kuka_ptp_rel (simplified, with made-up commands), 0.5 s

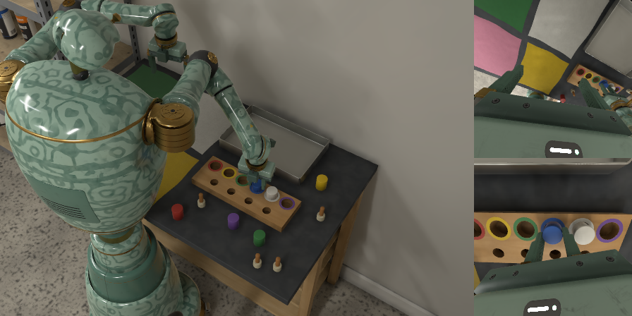R joints 89 -14 135 123 111 71 35, 276 -394 56, 13 0 -99, 0 -100 0, 35. L joints 98 6 -87 91 -124 115 -133, 410 -39 318, 0 0 -100, 0 -100 0, 110. Torso joints 421. Base. Camera -770 -722 1413, 62 24 -75, 36 -93 0

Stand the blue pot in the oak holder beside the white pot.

R: PTP_REL {A1 -0.04, A2 0.11, A3 -0.04, A4 0.02, A5 -0.06, A6 0.09, A7 -0.12}
R: GRIP(50.3)
L: PTP_REL {A1 -0.01, A2 -0.03, A3 -0.01, A4 -0.07, A5 0.00, A6 -0.01, A7 -0.03}
